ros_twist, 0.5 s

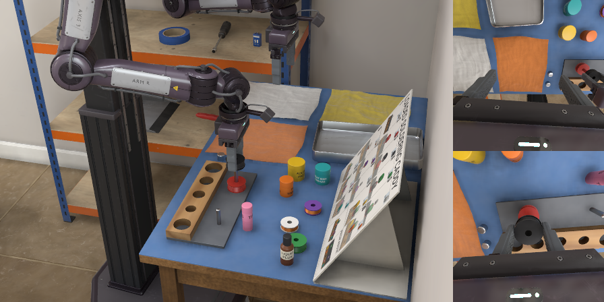R 306 -120 874, 0 1 -100, 8 -100 -1, 47. L 360 107 1023, 0 0 -100, 0 -100 0, 110. Base. Camera 809 -1360 1755, -33 78 -54, 93 37 -4

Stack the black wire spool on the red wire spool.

right_twist: {linear: {x: -0.001, y: -0.002, z: -0.034}, angular: {x: 0.00, y: 0.00, z: 0.00}}
right_gripper: {position: 0.044}
left_twist: {linear: {x: 0.000, y: 0.000, z: 0.000}, angular: {x: 0.00, y: 0.00, z: 0.00}}
left_gripper: {position: 0.110}
cmd_vel: {linear: {x: 0.000, y: 0.000}, angular: {z: 0.000}}
